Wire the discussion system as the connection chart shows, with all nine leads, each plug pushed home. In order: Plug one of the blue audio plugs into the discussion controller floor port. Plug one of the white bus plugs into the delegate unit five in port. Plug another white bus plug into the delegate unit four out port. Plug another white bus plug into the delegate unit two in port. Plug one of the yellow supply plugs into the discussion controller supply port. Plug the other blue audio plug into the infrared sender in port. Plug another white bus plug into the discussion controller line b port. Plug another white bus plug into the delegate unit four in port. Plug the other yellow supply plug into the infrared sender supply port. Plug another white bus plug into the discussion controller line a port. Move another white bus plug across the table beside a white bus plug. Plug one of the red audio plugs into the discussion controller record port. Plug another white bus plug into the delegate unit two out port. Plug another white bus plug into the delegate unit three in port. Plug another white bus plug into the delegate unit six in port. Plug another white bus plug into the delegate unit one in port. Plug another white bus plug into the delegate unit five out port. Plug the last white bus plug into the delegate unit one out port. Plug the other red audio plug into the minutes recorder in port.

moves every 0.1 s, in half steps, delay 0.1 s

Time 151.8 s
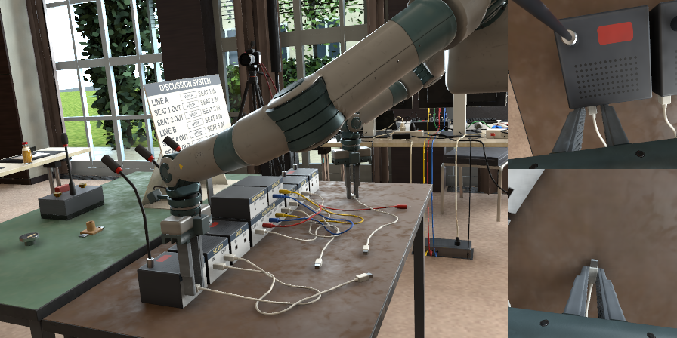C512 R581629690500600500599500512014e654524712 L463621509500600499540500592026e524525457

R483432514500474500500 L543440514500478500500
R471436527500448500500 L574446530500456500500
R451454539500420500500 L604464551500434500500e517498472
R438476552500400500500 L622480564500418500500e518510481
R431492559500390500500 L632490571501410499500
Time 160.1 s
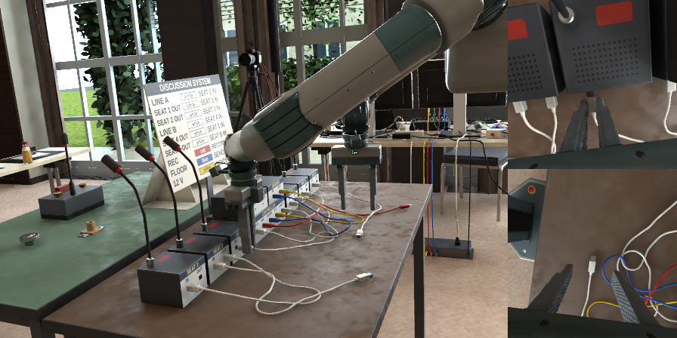C512 R568610594500600500405500533068e588535676 L491622562500600500540500591014e517532484

L489496506
L489496506
L487498507
L485498507
L483498509
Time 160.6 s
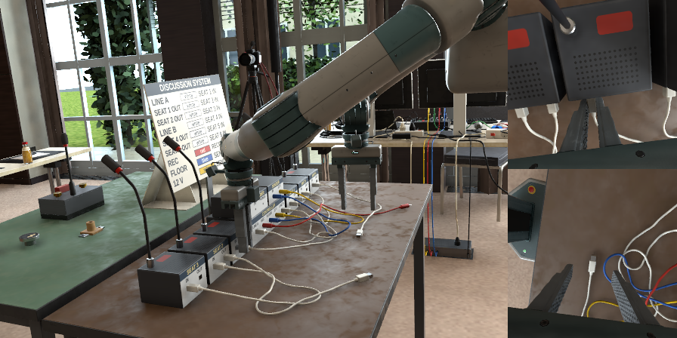C512 R568609594500600500405500533068e588535676 L489622563501600499540500591014e517532486

L483498509
L480498509
L476498510
hold
hold
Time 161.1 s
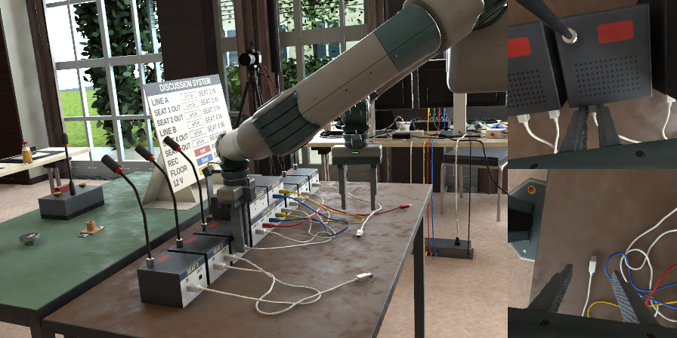C512 R568609594500600500405500533068e588535676 L487622564501600499540500591014e517532489

hold
hold
R503520508500498500466
R506540514e514510508
R509566517e523520508
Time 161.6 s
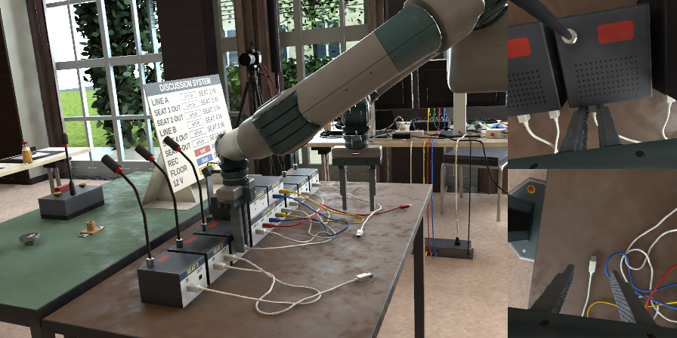C512 R568611595500600500405500532047e589535676 L487622564502600499541501591014e516532489

R506578517
R504576513
R501566507
R501550501
R500536500 L485498507
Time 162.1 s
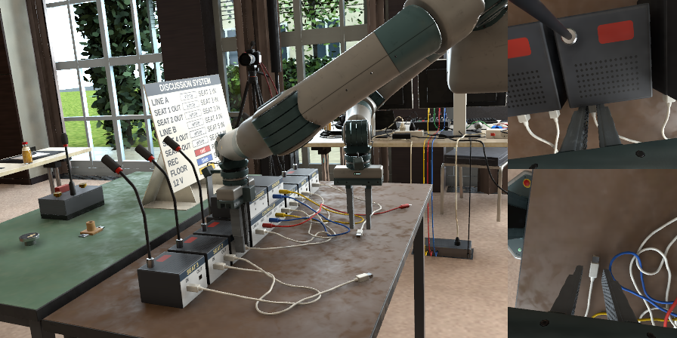C512 R569626597500600500405500532034e593540677 L487622564502600498540501591014e516532489

R500520500 L493498504
R500510500499500501466 L500498500503500506512
hold
R501500501 L503498500
hold
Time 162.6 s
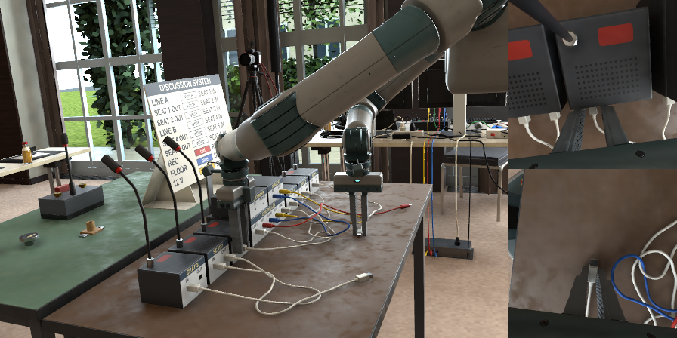C512 R569630597500600499405500532014e595543676 L486622564500600499541500591026e516532488

R504494501 L508492497500500500500
R499474507501508501500 L510472496
R489452517501520501500 L517452494500506500508
R476430536500540500500 L538442481500526500500
R467420557500558500500 L565446468500552500500e495466448
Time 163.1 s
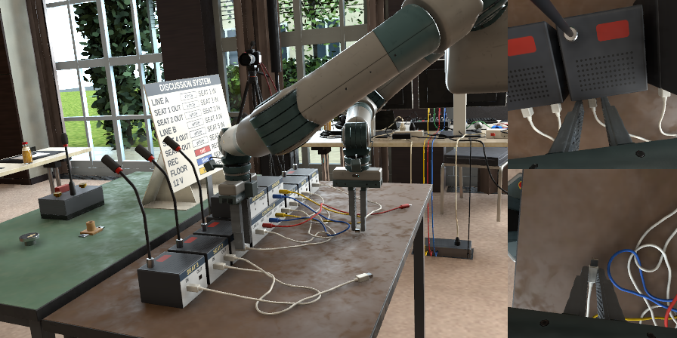C512 R568625599499600500408500538014e595542677 L488617563500600500542500591034e516531486

R466420575500570500500 L590464451500578500500
R466426590500574500500 L607480442499594499500
R470436599500576500500e540460562 L617490438499604499500
R472446606500574500500 L621494436499608499500
R476452611500574500500 L621494436499610499500
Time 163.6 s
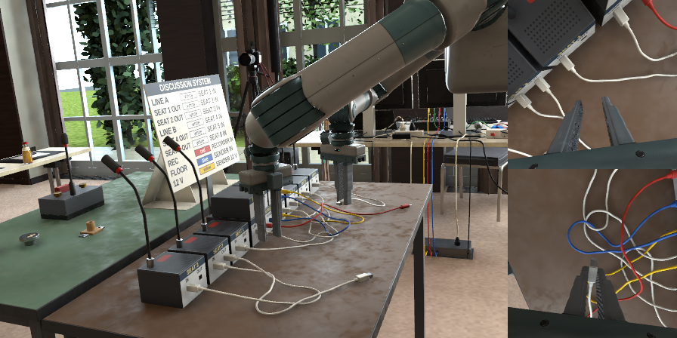C512 R561610616499600500438500578014e601534688 L507611552499600500586501551034e517525472

R479458613500572500500 L621496436499610499500
R484466616500570500500 L619496435500610497500e514476449
R493478619500568500500 L621496436500610497500
R501494622500562500500 L619494435499610499500
R510506622500558500500 L618494436499608499534
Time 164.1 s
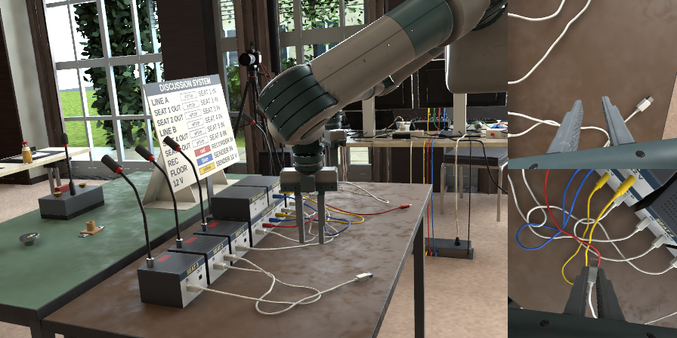C512 R557603640500600500484500599014e614528701 L532610539499600500596501474034e521520459

R516512621501554499500 L615494439499606499500
R517506620503552500500e567474537 L610496442499600499500
R513476613501546501500 L591496452499584499500
R508448606501538501500 L570496462500562497500
R500444612500532500500 L542498477500538497500
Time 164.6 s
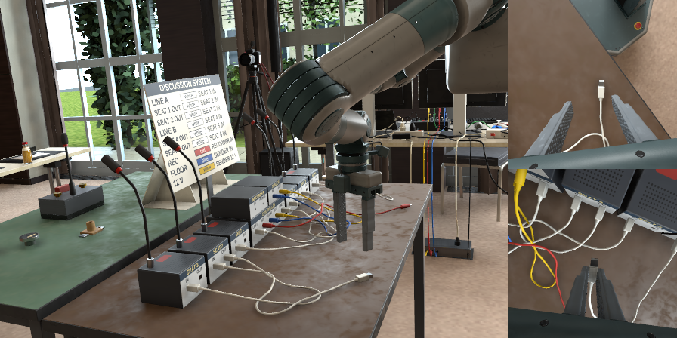C512 R559602665500600500522500598014e629522709 L554610527499600500556501417068e524519452

R493468619500526500500 L521498487
R491524606500522500500 L507500496500506500500
R491576586500516500500
R491602558503510500500
R486602540
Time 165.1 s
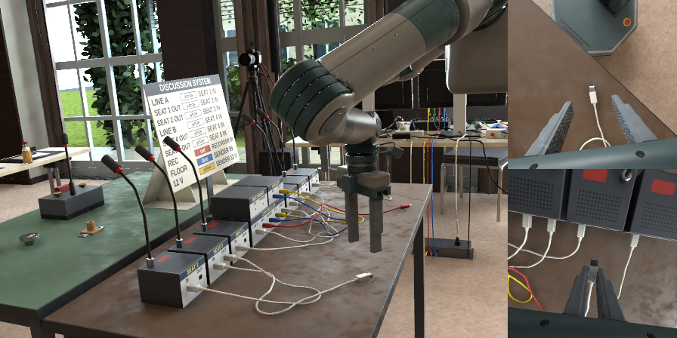C512 R558604686500600499539501592014e636517713 L558610525500600500545500411068e525519450

R478588526e471536478
R469572520501502501500e464530476
R463550517
R463530515 L501498499
hold
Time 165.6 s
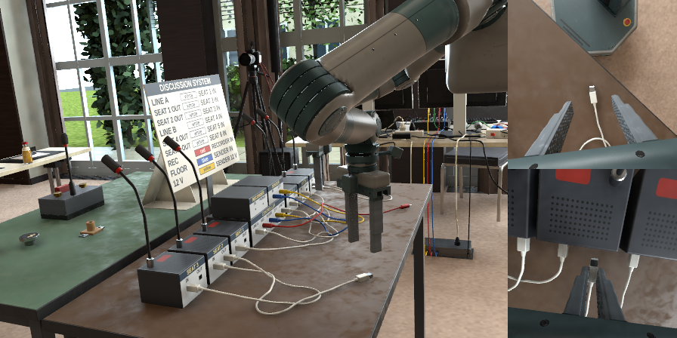C512 R552620692501600500541500591014e631525709 L558610525500600500545500411068e525519451

R487502504
hold
hold
R501498499
hold
R499498499
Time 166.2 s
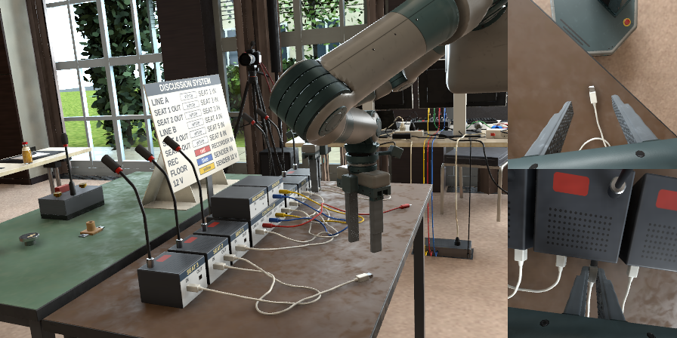C512 R550621693500600500541500591014e629526708 L558610525500600500545500411068e525519450

R494498500
R490498502
R489498503
R490498504
R489498506
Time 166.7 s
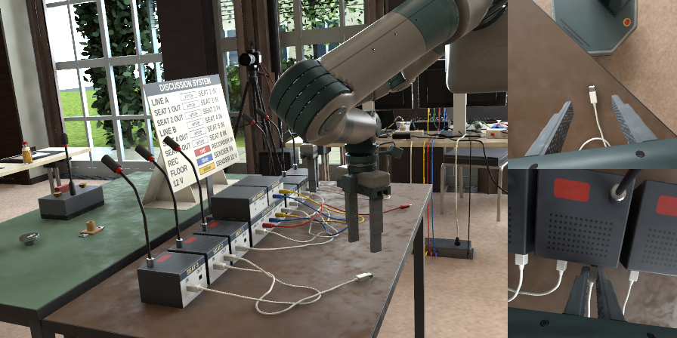C512 R548622694500600500541500591014e627526707 L558610525500600500545500411068e525519450

R487498504
R484498504
R483498506
R483498506
R480498506
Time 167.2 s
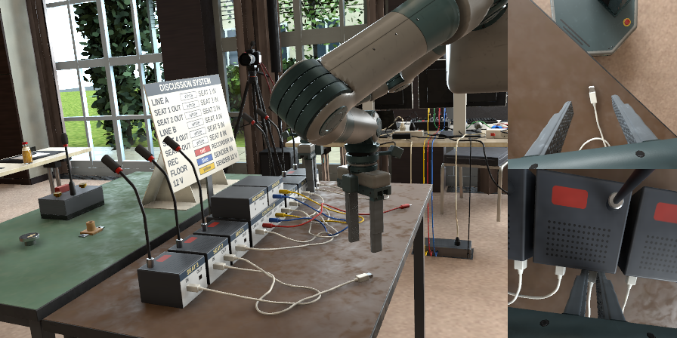C512 R546622695501600500541500591014e625526706 L558609525500600500545500411068e525519451

R479498507
hold
hold
hold
L494520497500500500466
L489540492
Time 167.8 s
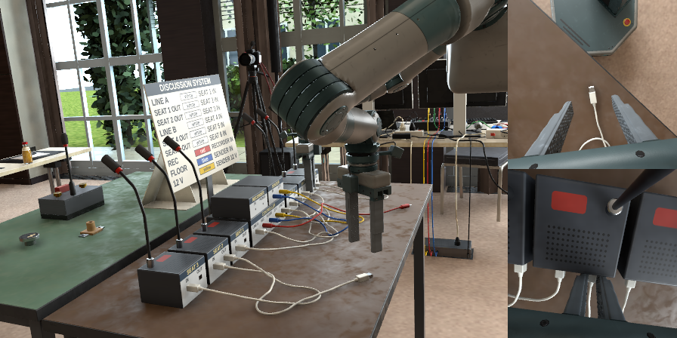C512 R545622695502600500541500591014e623526705 L558609525500600500545500411068e525519451

L487566490e506516503
L489578492500498500500
L491576494
L496566499
L500550500500500500500
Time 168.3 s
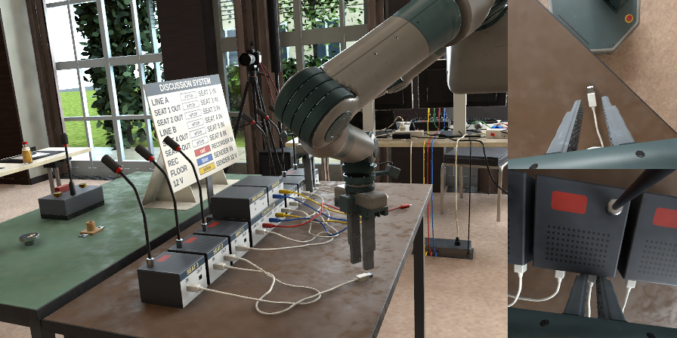C512 R545622695502600500541499591014e623527705 L555622524500600500546500411034e526522451

L500536500
R493498501
R499498499501500504512 L500508500500500500466
R500498497 L500502500
hold
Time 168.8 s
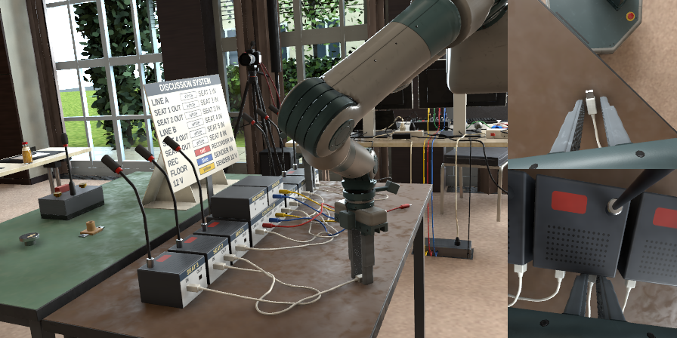C512 R545622695501600500541499591022e624527706 L555629524500600500546500411014e527526452

hold
R507492499 L501494499
R510468496499498501500 L501474499
R517446491499492501508 L500448500
R534438483500464500500 L496424504500494500500
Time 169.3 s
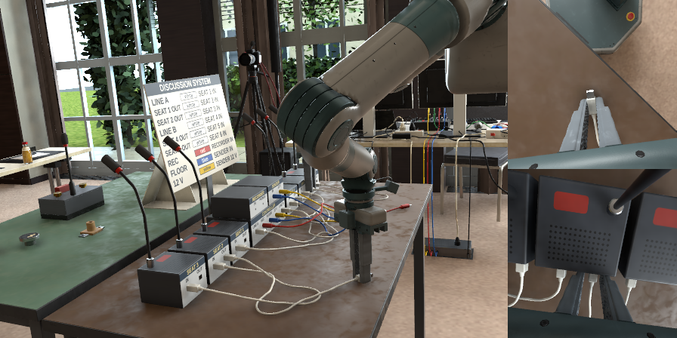C512 R545620695500600500540500591026e625526707 L555628524500600500546500411014e527525452

R552450470500432500500e536462526 L489412511500482500500
R569470461500404500500e541464526 L466414532500454500500
R574484455500390500500 L444424552500426500500
R577492455499382499500 L427446569500406500500
R577496455499380499500 L419468577499394499500
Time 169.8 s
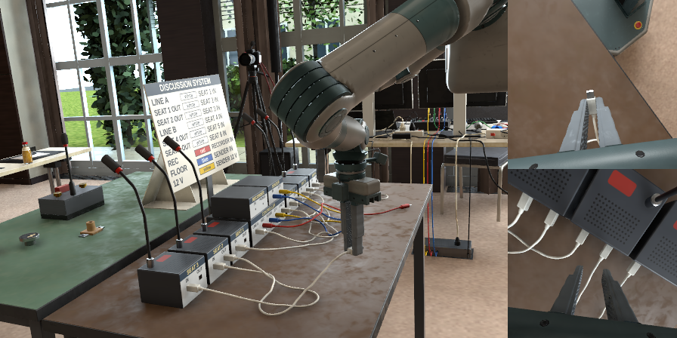C512 R555611689499600500493499600034e634519712 L550612528500600500564500424014e525519451

R577496455499380499500 L415484582500388500500e474518564
R577496452500380500500 L413492583500386500500e477522564
R577496452500380500500 L413496583500386503500e478524568
R579496454500380500500 L413498583501386501500
R577496452500380500500 L413500580501386501500
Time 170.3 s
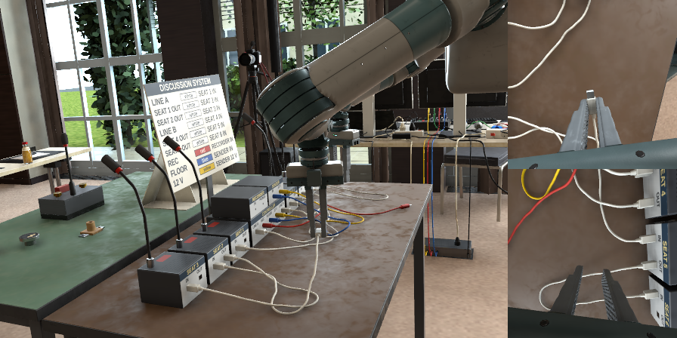C512 R571611680499600500419499559034e643514715 L532608545501600500600499493014e520522463

R577496452501380499500 L412504582501386501500
R577496452500378497500e523482508 L413514580500388500500
R579496454500378497500e520480508 L415524582499390501500
R577496455499380499500e521480507 L420534573500402503500
R577496455500380500500e521482507 L429542562500418503500
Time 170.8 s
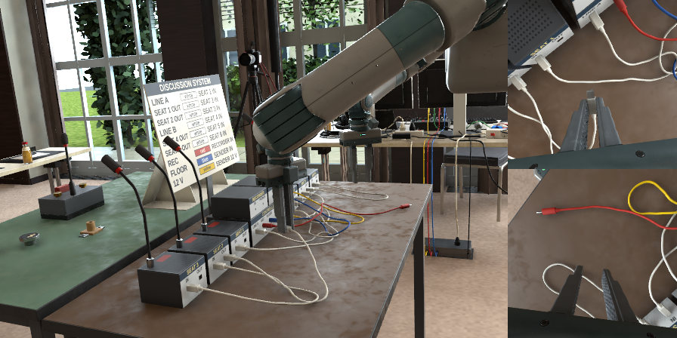C512 R587610670500600500403500475034e650511717 L514610562501600500573499568014e517530479

R577496452500380500500 L438548546500446503500
R577496452500380500500 L445550533501468501500
R577496452499380499500 L452540523
R577496452499380499534 L461528517
R576496454500380500500 L473514510
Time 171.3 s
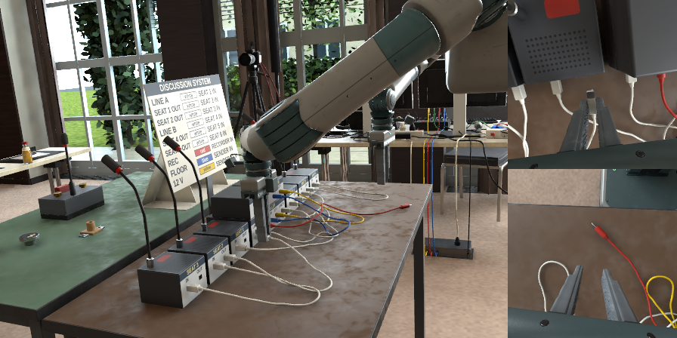C512 R603610661500600500457500410034e654508718 L500620573501600499541500591014e518536492

R572496455500386500500
R556496465501404499500
R538498478501428499500
R520498488500456500500
R508498494499478499500
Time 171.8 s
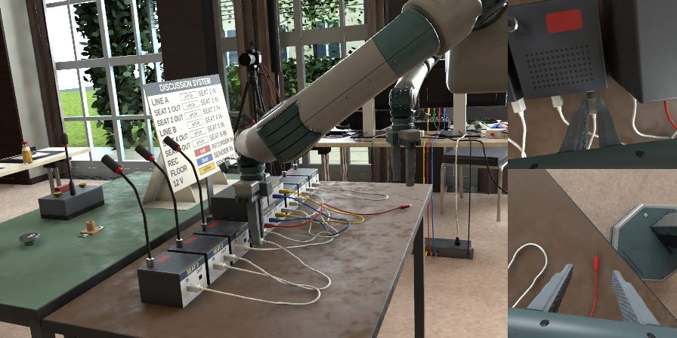C512 R616609653500600501531501405068e656507719 L497622574501600500540500591014e518536494

R503498497
hold
hold
hold
L499498499
L494496500
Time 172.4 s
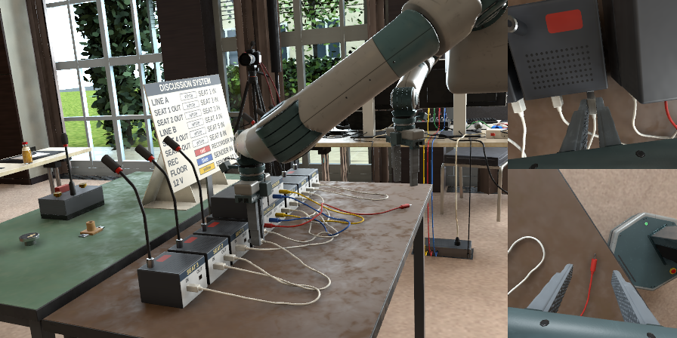C512 R617609653500600500540500409068e657507719 L497622574501600500541500591014e518536494

L490496502
L487496502
L487498502
L486498503
L487498504
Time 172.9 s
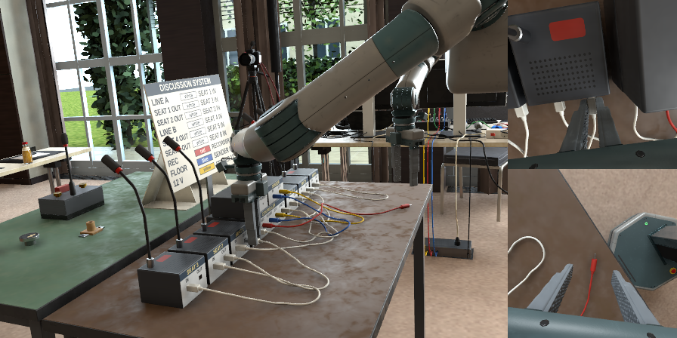C512 R617609653500600500540500408068e657507719 L495622575501600500541500591014e518536495

L487498504
L486498506
L483498506
L483498506
L480498506
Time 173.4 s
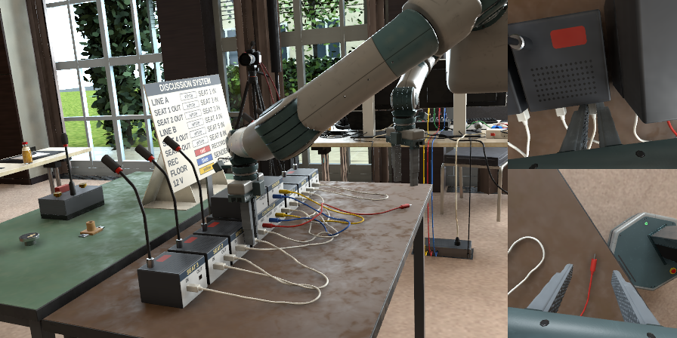C512 R617609653500600500540500408068e657507719 L493621576502600499541500591014e518536497

L480498506501500504500
hold
hold
hold
R497518494500500500466
R491540492
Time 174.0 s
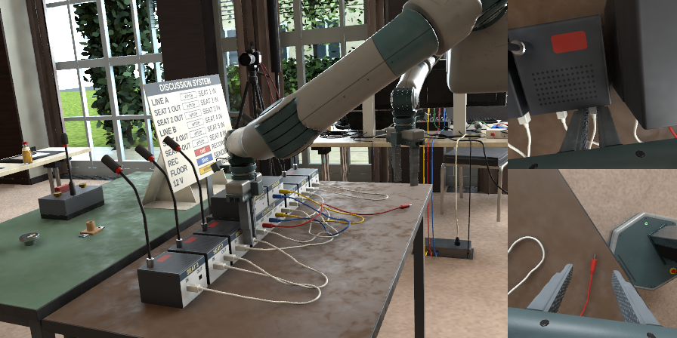C512 R617609653500600500540500408068e656507719 L492621576502600499541500591014e517535498

R490566490
R491578492
R496576493e470540485 L489498503
R499566496
R500550497
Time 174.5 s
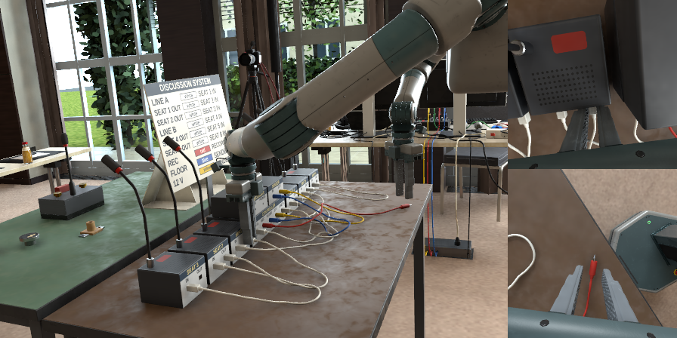C512 R615622651501600500540500409034e651514716 L492621576502600499541500591014e517535498

R500534497
R500520500 L494498500
R501508499501500501466 L499498499501500504512
hold
hold
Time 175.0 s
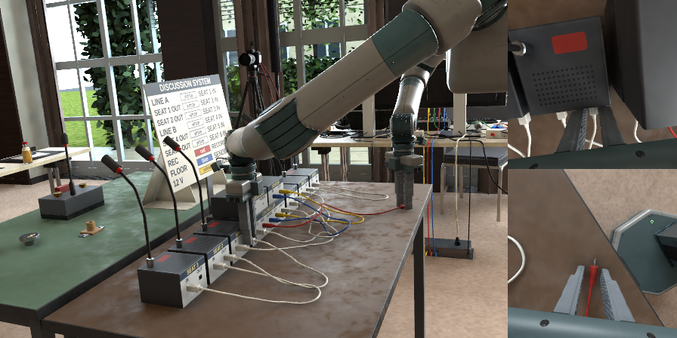C512 R615629651500600500540500408013e649518715 L491621577501600499541500591026e517535498

L503498497
R501494499 L503494497
R501472499 L507474496e493484493
R501446499 L508452489501500499508e487474482
R500422497500504500500 L502430469
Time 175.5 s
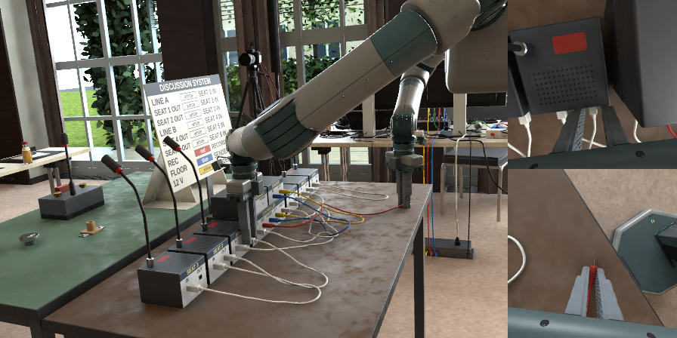C512 R615628651500600500540500408012e650518715 L492620576500600500541500591026e517535497

R499410493500512500500 L491418446
R491416483500538500500 L476416418500500500500
R483432475500568500500 L466422400
R470450471499592499500 L456426387
R460464469499606499500 L453426385
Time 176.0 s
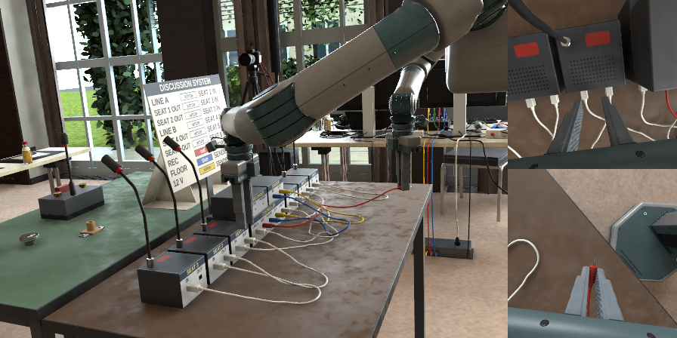C512 R614612649499600500523500403012e652512717 L489605565500600500541500591034e515526484

R453472465500610500500 L452428383
R450476457500614500500 L452426383e507442415
R450480437500614500500 L453426385e510440418
R451482419500614500500 L453426385500500500540
R455488394500614500500 L456428387500500500540
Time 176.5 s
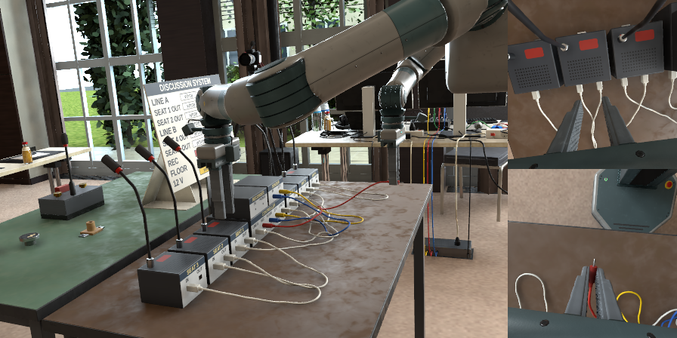C512 R604606641500600499446500416012e644519714 L479590541500600500541500591034e516515464

R462490373500616500500e396610415 L458434392499500499535
R474494360500616500500e401622392 L465444410
R483496355501616501500 L474456432
R476498356500616500500 L487474462
R460498360500616500500e420608352 L496486482
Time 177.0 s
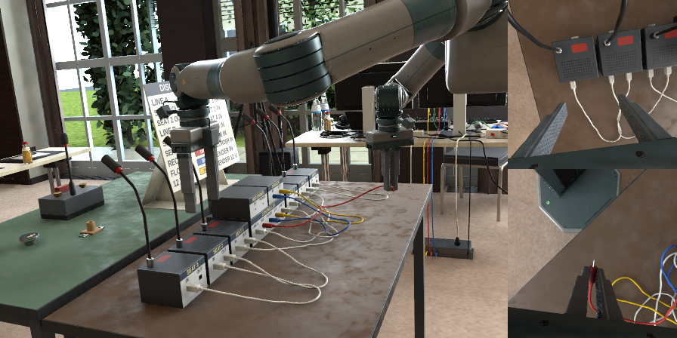C512 R596605616500600500402500483012e625542696 L470577520500600500541500591090e520506451

R445498362500616500500e398568361
R436498365500614500500e377526374
R421498378500614500500e370490393 L501498501
R404498398499612501500e372462414
R385498432499604501500e381434448
